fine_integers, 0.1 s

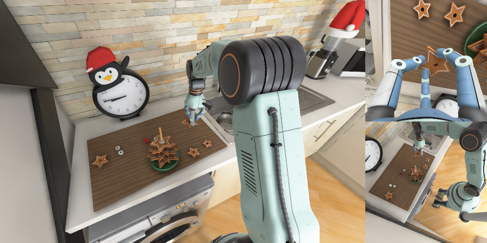R 502 -149 1048, 0 0 -100, 25 97 0, 32, tips 0 -10 146, 29 14 149, -27 13 149. Base. Camera 45 170 1539, 64 -36 -68, -49 -87 0
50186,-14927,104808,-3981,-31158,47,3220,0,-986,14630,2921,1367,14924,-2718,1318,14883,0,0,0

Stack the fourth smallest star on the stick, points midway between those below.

49437,-11521,109008,-1932,-31305,-131,1740,0,-1003,14637,1715,1147,14683,-1540,1180,14602,14,-16,-1
